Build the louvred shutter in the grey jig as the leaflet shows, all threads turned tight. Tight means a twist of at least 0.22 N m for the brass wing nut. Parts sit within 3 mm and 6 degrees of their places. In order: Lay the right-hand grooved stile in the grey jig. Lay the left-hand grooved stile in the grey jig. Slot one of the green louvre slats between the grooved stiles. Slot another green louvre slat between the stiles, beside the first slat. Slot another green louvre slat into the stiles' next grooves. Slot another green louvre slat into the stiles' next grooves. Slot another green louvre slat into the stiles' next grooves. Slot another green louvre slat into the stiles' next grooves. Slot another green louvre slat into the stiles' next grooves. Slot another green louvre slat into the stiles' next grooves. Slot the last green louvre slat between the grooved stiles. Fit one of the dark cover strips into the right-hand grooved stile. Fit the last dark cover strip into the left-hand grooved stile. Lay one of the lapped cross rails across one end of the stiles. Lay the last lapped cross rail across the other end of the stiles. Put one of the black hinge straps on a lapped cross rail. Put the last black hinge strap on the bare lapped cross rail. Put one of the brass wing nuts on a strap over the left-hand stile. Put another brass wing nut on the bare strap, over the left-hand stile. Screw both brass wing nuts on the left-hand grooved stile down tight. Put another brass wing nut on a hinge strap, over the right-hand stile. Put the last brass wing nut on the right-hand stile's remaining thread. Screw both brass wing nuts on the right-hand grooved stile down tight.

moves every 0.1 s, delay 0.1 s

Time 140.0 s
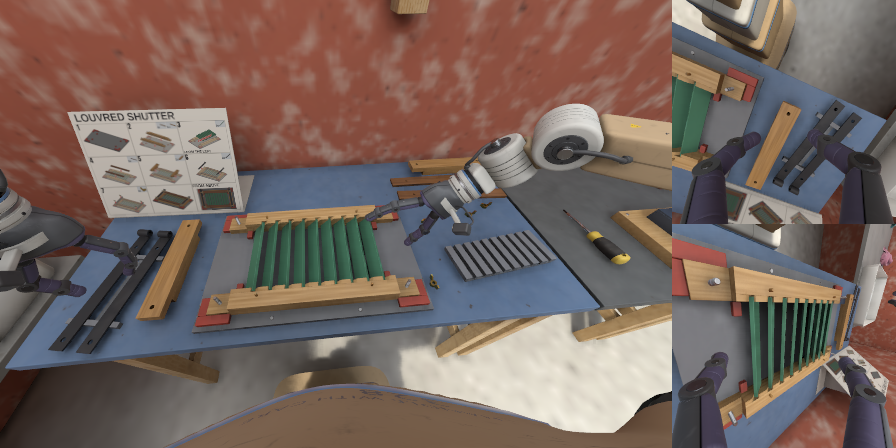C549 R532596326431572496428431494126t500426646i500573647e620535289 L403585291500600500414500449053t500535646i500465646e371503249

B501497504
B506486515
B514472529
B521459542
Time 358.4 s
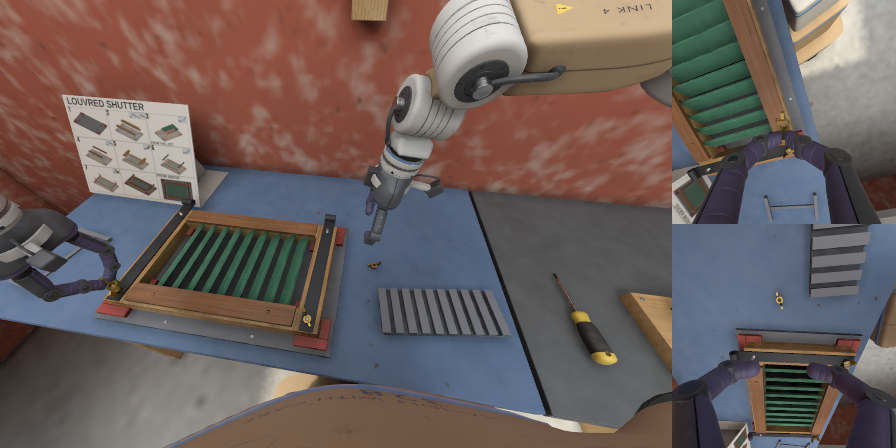C549 R519586319485599502497501400047t500468630i500531631e578502300 L403585291502600505458505409000t500507645i500493646e369505246

R513498493500481489500e480485493
R510498495500487492500e485489494
R506498497500492496500
R503499498500496498500
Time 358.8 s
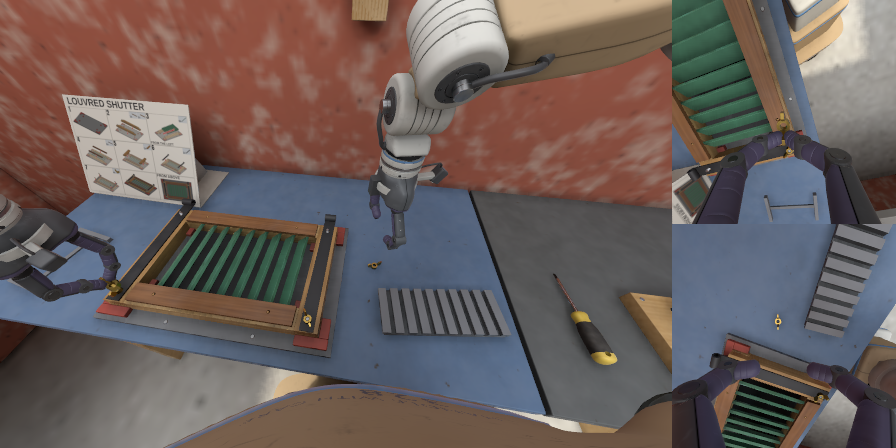C549 R524586317499600500522500402047t500468630i500531631e573497297 L404585291502600505458505409000t500507645i500493646e369505246

hold
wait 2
Rt500499502i500501502
Rt500493509i500510509
Rt500478516i500525516
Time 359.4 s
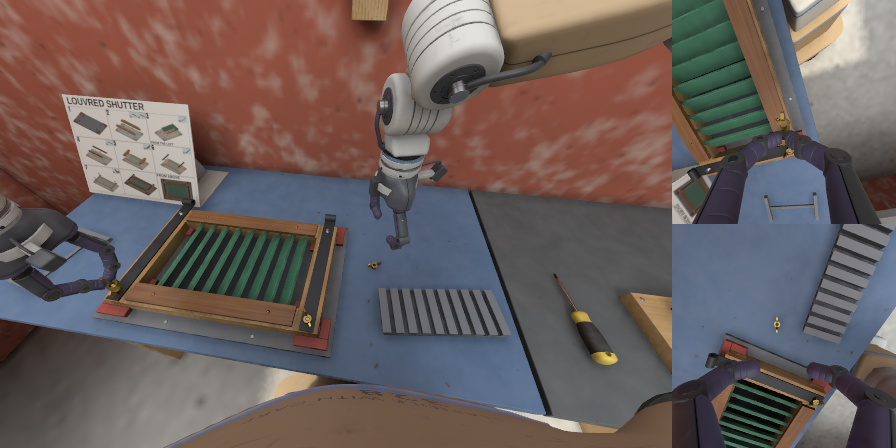C549 R524586317500600500524500403048t500467630i500531631e572497297 L404585291502600505458505409000t500507645i500493646e369505246

Rt500469515i500536514
Rt500470508i500532507
Rt500480501i500519501
Rt500488499i500508500
